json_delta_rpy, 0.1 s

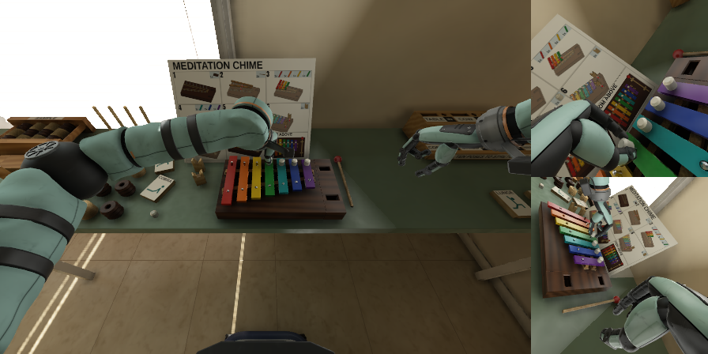R 491 -303 952, 0 0 -100, 82 57 0, 13, tips 13 21 105, 13 57 106, 5 37 62. L 601 -13 866, 1 -3 -100, -96 26 -2, 4, tips 13 -26 104, 14 -50 106, 6 -37 55. Base. Head 0 34. Camera 227 -1 1233, 64 0 -77, 0 -100 0

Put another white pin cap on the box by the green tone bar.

{"right": {"grip": 0.17}, "left": {"position": {"x": 0.1, "y": 0.0, "z": -2.1}, "grip": 0.00}}
